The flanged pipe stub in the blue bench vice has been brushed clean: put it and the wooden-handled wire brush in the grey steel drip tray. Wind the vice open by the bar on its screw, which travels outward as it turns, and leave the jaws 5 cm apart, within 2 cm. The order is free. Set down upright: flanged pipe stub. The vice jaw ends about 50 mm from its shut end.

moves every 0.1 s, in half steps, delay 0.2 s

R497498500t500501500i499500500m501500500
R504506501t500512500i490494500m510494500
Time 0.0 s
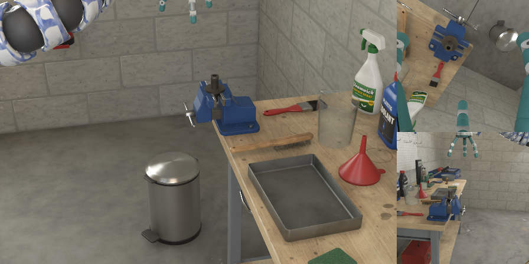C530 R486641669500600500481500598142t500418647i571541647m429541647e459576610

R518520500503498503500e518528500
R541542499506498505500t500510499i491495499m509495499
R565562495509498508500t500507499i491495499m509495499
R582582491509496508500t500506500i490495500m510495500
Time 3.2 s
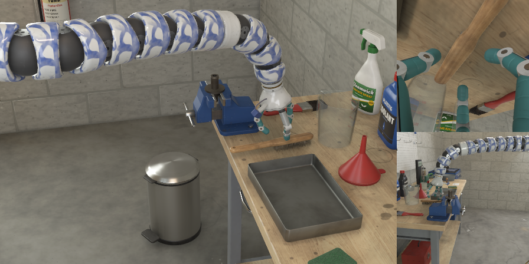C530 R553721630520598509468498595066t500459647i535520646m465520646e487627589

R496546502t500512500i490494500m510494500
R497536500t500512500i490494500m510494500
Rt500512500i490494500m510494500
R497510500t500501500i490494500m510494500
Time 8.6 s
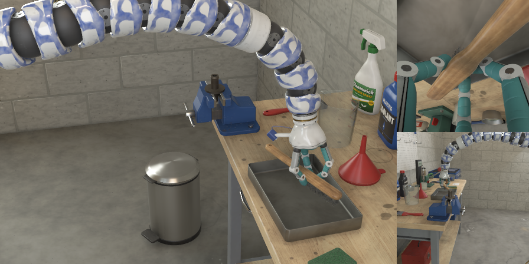C530 R564717562514598484580498560022t500474646i512509643m486511644e501608563

hold
R499514502
R500532500498500499500
R500552500
R501560498
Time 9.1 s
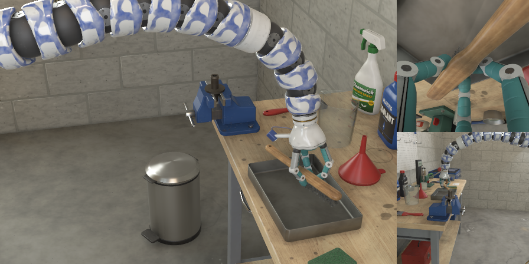C530 R564717562514598483580499560022t500474646i511509643m486511644e501608563

R503554500498500499500
R502546501t500520491i497491496m505488495
R499530502t500507498i500496499m501496499
R500512503t500499500i501500500m499500500
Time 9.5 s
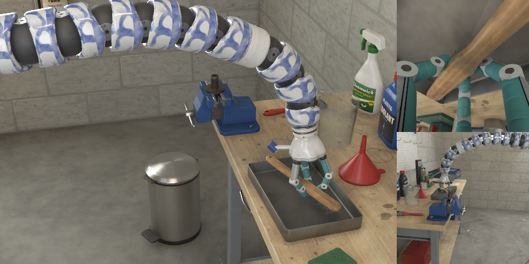C530 R565726562514597482580499560022t500474646i512509643m486511644e500619562

Rt500497500i503501500m497501500
Rt500495499i504502500m495501500
Rt500485500i521510502m480508502
Rt500485500i521509503m480508502
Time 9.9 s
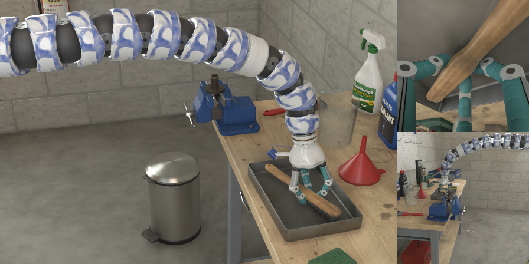C530 R565730562515597482580499560026t500472646i513510643m486513644e500624562

Rt500493500i516507502m486506501
Rm494502501
Rt500502501
hold
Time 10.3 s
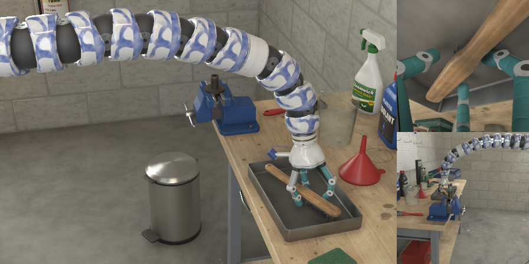C530 R565730562515597482580499560062t500458646i532519646m467520646e500624562

Rt500501500
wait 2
R497498500
Re495514490
Re493518486
Re494526482
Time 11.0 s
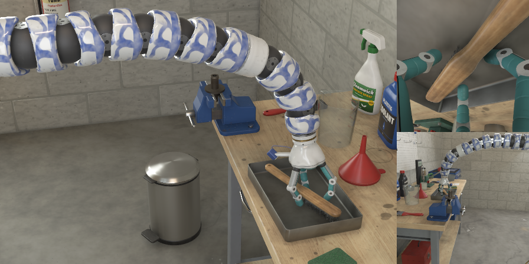C530 R565731562515597482580499560064t500460646i534520646m465520647e500624562

Re490528484
Re490530484
Re488532484
Re489536482
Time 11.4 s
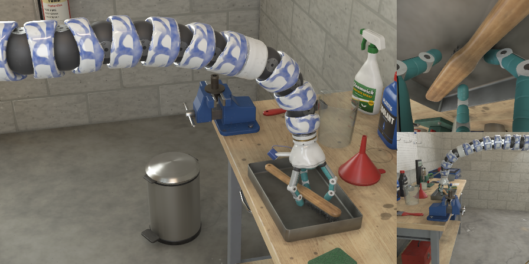C530 R565731562515597482580499560064t500460646i534520646m465520647e499626560

R500496503e483540486
Re482546487
Re484548491
R497498503e483548496
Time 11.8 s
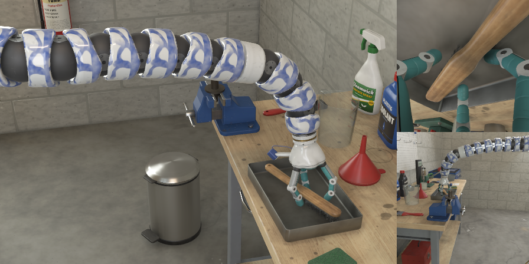C530 R565730561515597482580499560064t500460646i534520646m465520647e497630558

Re484546500
Re483546504
Re483544507
Re486538509
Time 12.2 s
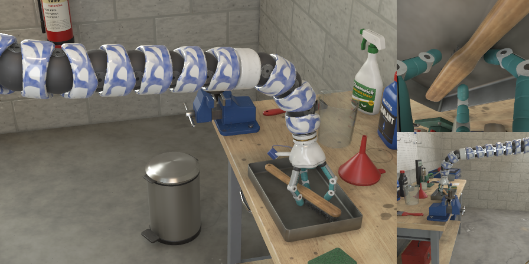C530 R565731562515597482580499560064t500460646i534520646m465520647e495637556

Re490534512
Re490532515
hold
R498496499498500499500e494522513
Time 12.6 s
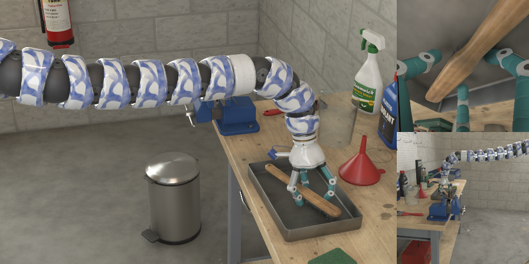C530 R565731562515597482580499560064t500460646i534520646m465520647e492645557

Re494520513
Re495522515
hold
Re498510511
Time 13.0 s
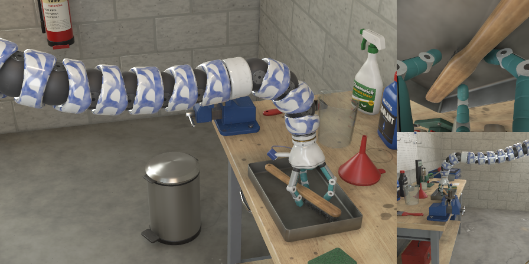C530 R565731561515597482580499560064t500460646i534520646m465520647e490649560

hold
Re501508511
hold
Rt500496500i504502501m497502500
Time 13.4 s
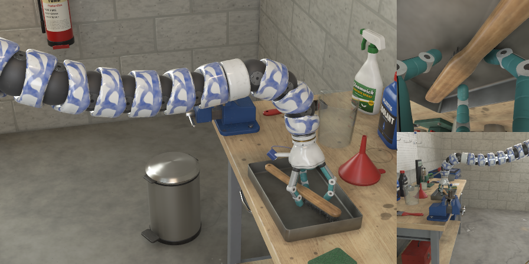C530 R565731562515597482580499560064t500460646i534520646m465520647e489652561

R498480499t500484500i514508501m486508500
R497462503t500473500i524513500m476513500
R498438509t500466500i531518499m470517500
R498424517497502500500t500476500i525514499m476514499
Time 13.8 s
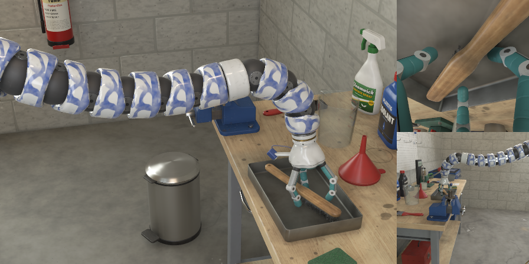C530 R565729561515597482580499560083t500450647i542525647m458525647e489653562

R498432538494504500500t500487500i514508499e511454542
R500452564492506501500t500493499e517442560
R500472582492508501500e524434573
R493478600491512498500t500499500
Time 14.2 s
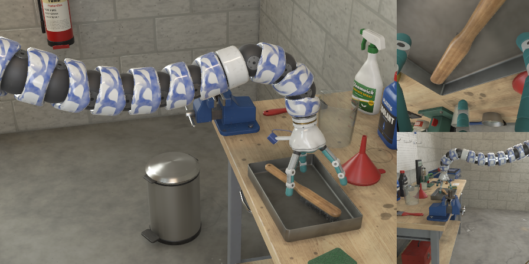C530 R565719565515597480580500559142t500420647i571541646m430541647e489649565

R481484616491516495500
R469480621494516492500e478472592
R454480617496514489500e456510584
R442484606499510486500e441542571
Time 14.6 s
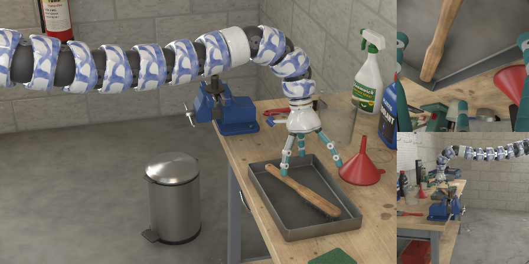C530 R564716581514596475584501554142t500418647i571541646m429541646e490640578

R433486595500506484500e422556562
R428484586502502486500e412560559
R417488574502496486500e399564555
R415486564505492485500e393558550
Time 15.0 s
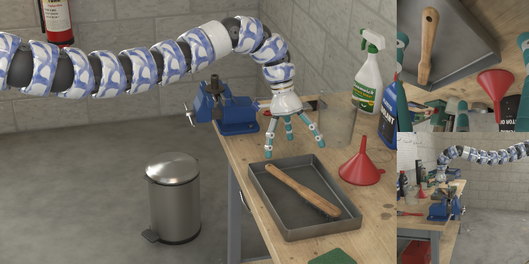C530 R555713598520594473587495549142t500418647i571541646m429541646e481645591

R410486557505490485500e386548549
R408486548505488485500e382542551
R408486542503486487500e376542554
R405486539503486487500
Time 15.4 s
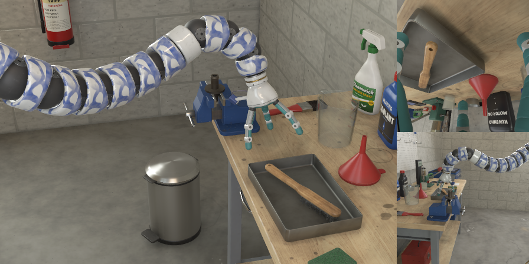C530 R542711609530593477584486553142t500418647i571541646m429541646e463655600

R398486538503482487500
R389490539503480484500
R380492541503476484500
R373492543502474483500
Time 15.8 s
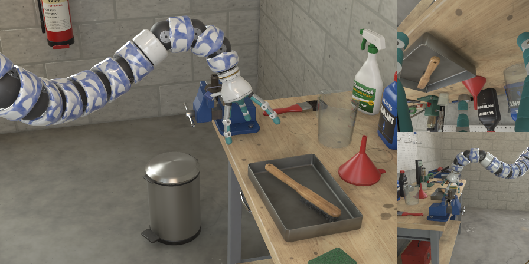C530 R527708616539591483577478559142t500418647i571541646m429541646e442662609

R367500546500470482500
R368504552500468482500e321534530
R368518557499468480500e323534521
R377524563497468479500
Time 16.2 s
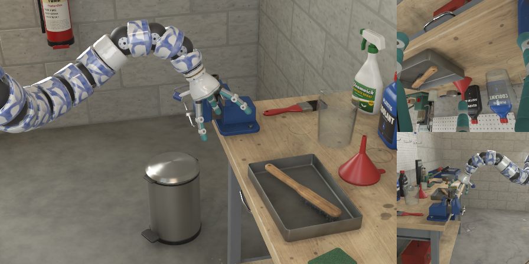C530 R507707624549587492565469570142t500418647i571541646m429541646e415669617

R382540569496468480500
R390546574494468479500
R398560581493468481500
R408564587494468479500
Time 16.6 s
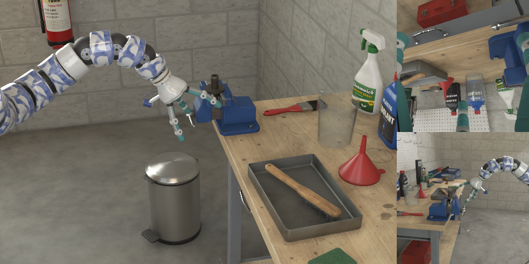C530 R488712634559581501548464580142t500418647i571541646m429541646e387674619

R430576580497472479500
R454586568501478477500e433562468
R482580548508486478500
R500568527512492484500
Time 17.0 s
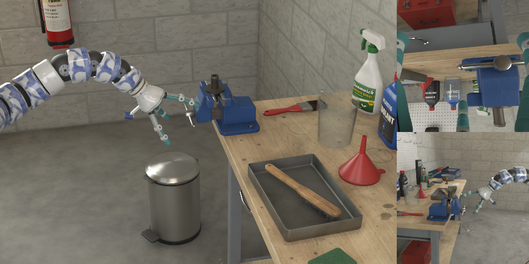C530 R474723648567574509529462588142t500418647i571541646m429541646e369683616

R506548511510496488500
hold
hold
R501502498
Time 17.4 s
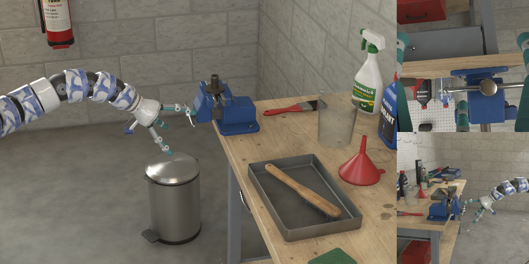C530 R474733653573567516521456587142t500418647i571541646m429541646e364692611

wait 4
R500500500
R503500500
hold
hold
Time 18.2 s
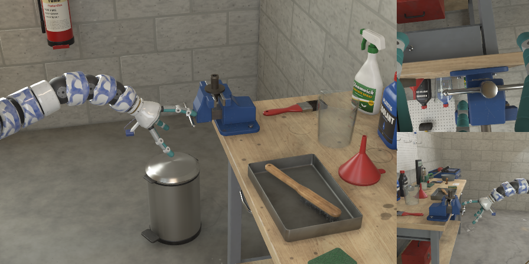C530 R474734653573566517521455587142t500418647i571541646m429541646e364693611

hold
R498512496
R499526492
R499542489
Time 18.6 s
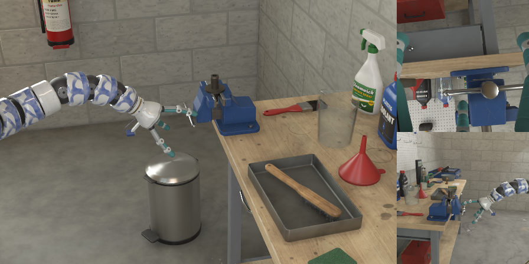C530 R475734653573566517521455587142t500418647i571541646m429541646e364693611

R498554493
R495568506
R490578523
R485582551m506495504
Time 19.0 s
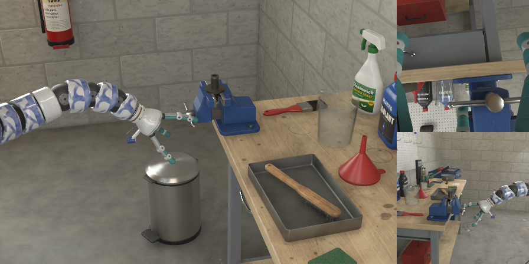C530 R475741651574565516521455587142t500418647i571541646m425544644e364697609

R481572574m512495506
R476548595m515495507
R473516607m518495508
R475478608m518498507
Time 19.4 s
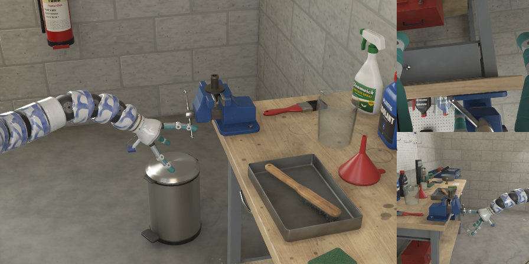C530 R474752659574565516522454586142t500418647i571541646m417539642e367703608

R476446595m517502506
R482416572m513506503
R488396545m506511501
R495392506m499516498e478434528
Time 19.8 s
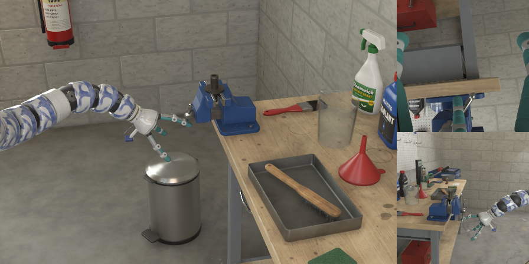C530 R470749674574565516522454586140t500418647i571541646m435526650e370702615

R502394473m492519496e471440512
R511412438m486521493e468452494
R518436412m479519491e470466479
R523472398m475519489
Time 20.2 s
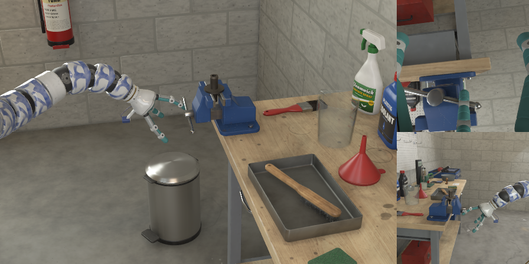C530 R469733675573566517521454586133t500418647i571541646m451534653e367692620

R524504393m470513488
R524540402m468508487
R518572418m470500489
R512592450m477494492
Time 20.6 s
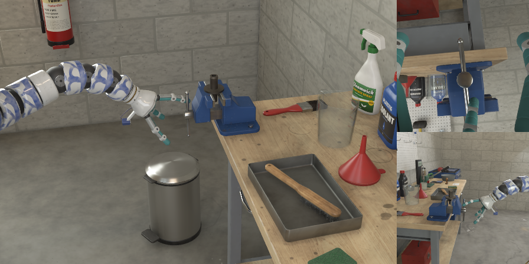C530 R471730660573566518519455587142t500418647i571541646m442557646e363688615

R503604481m487490498
R494604519m497488503
R487594552m506485509
R480568581m516482515
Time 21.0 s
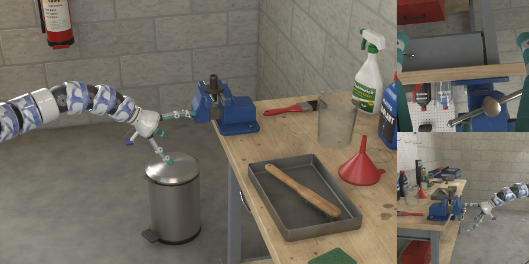C530 R473743653574565517520455587142t500418647i571541646m409558631e363696609

R475542602m523483517
R474504610m531487519
R472472611m538494519
R476436595m537503515
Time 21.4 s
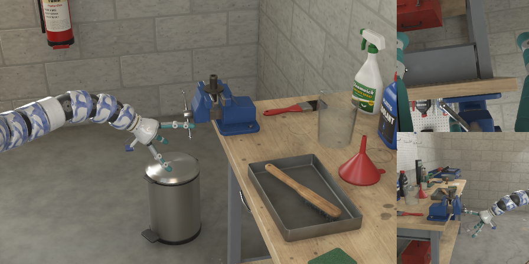C530 R471753663575564516523452585142t500418647i571541646m402534633e366703609

R479410570m529509509
R492392530m515514503e484428539
R500392494m502517499e476432524
R506408466m491518496
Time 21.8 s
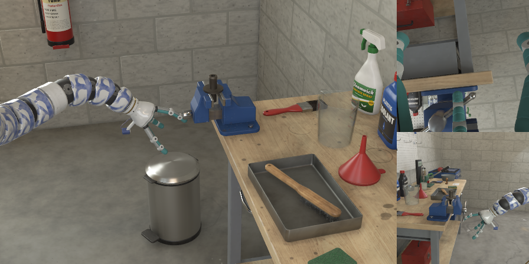C530 R468744677574565517522453586133t500418647i571541646m446523653e368698618

R509426453m483518494
R510452461m475518492
Rm471516490
R509486489m468514489
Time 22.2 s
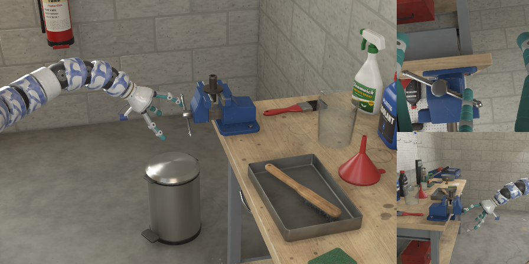C530 R467730673573566517521455587132t500418647i571541646m455537652e364689620

Rm467512487
Rm473507488
Rm483502492
R499496502m490499496
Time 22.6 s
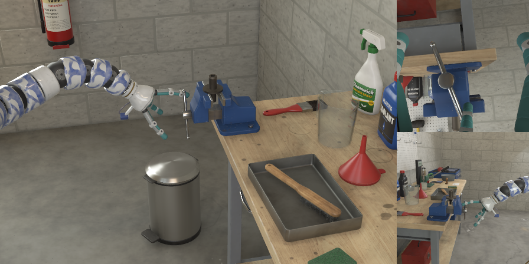C530 R469728670573566517521455587142t500418647i571541646m428551643e363687619

Rm497496500
Rm501493503
R498498499m503491504
R498486499500498500500m505490505
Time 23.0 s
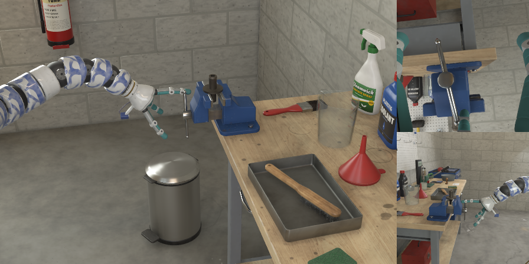C530 R469728670574566516521455587142t500418647i571541646m417551639e363687619

R497468497499496502500t500502500i498499500m509491505
R498438499497492503500t500512500i489494500m518490504e498470509
R501410498497488503500m515494502e505458515
R521390497495480506500t500509499i491495499m512495500e525444519
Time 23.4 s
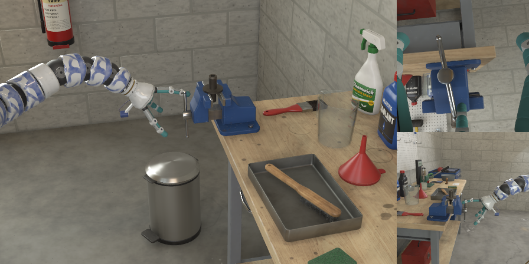C530 R469725670573566517519456588142t500420647i569540647m427540646e363686620

R544386496489472509500t500506500i491494500m510495500e561442524
R569388494488464511500t500505500i490494500m510494500e595436524
R583392493487458512500t500505500i489494500m511494500
R589396490488456511500t500506500i490494500m510494500
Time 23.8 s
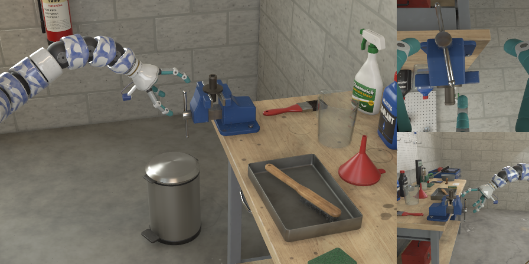C530 R473709669568570523511460591115t500433647i556532647m444532647e367678623

R591402484488454511500t500507500i490494500m511494500
R589418482489454509500t500508500i489494500m511494500
R587440485489456509500t500509500i490494500m511494500
R576466492493464508500t500509500i490494500m511494500
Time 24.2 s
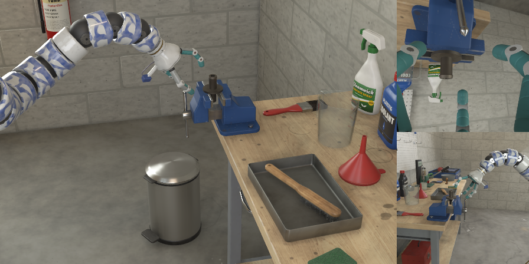C530 R487692668556576533490466594090t500441647i543525647m456525647e387666625

R564486497495472506500t500509500i490494500m511494500
R538504499t500509500i494497500m506497500
R518506500t500512500i495498500m505497500
R506502502500496500500t500512500i497498500m503498500
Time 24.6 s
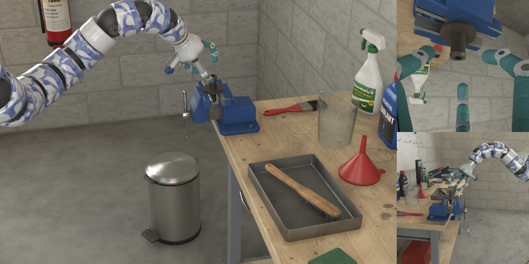C530 R499687667546580540473470591064t500452647i531518647m469518647e408659623

Rt500512500
Rt500504498i493496498m507496498
R498498499500500500500t500501500i499500500m501500500
Rt500502500
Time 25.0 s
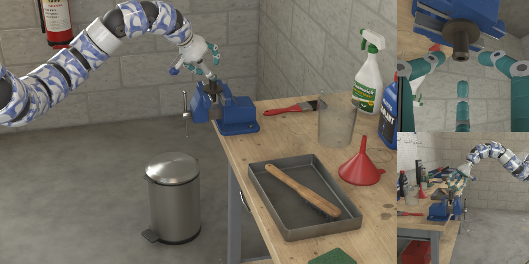C530 R501688667544580540471470591048t500466647i527516647m473516647e412659621

Ri502501501
R497496500
Rm499500500
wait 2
R500510503t500501500i499500500m501500500
